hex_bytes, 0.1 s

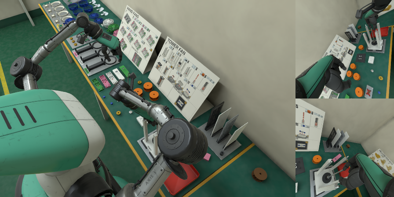R -5 738 460, 5 100 -1, 98 -5 -20, 11, tips 15 27 124, 16 64 125, 6 43 74, -10 40 66, -21 39 59. L -187 650 751, 0 100 0, -99 0 13, 21, tips 15 -22 124, 15 -73 125, 6 -43 74, -9 -40 65, -21 -39 59. Base. Camera 985, -3 79 61, 100 4 0

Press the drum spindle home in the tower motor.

7F67FF821800800800DED800800800800800800800800800800800800800800800800800800800800800C88800800800800800800800800800800800800800800800800800800
